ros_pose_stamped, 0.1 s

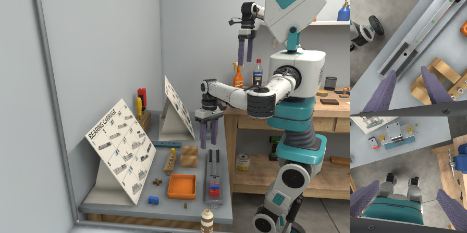R 302 -37 387, 0 0 -100, 0 -100 0, 128. L 303 391 85, -1 1 -100, 31 95 1, 56. Base. Camera -161 1408 623, 50 -80 -34, -85 -52 -2
right_pose: {position: {x: 0.3019, y: -0.0374, z: 0.3869}, orientation: {x: -1.000, y: 0.000, z: -0.001, w: 0.000}}
right_gripper: {position: 0.1280}
left_pose: {position: {x: 0.3026, y: 0.3913, z: 0.0851}, orientation: {x: -0.157, y: -0.988, z: -0.005, w: 0.004}}
left_gripper: {position: 0.0559}
base: {forward: 0.0000, left: 0.0000, turn_left: 0.000}

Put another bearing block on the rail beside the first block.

right_pose: {position: {x: 0.3021, y: -0.0375, z: 0.3868}, orientation: {x: -1.000, y: 0.000, z: 0.000, w: 0.001}}
left_pose: {position: {x: 0.3252, y: 0.3546, z: 0.0856}, orientation: {x: -0.075, y: -0.997, z: 0.000, w: 0.000}}
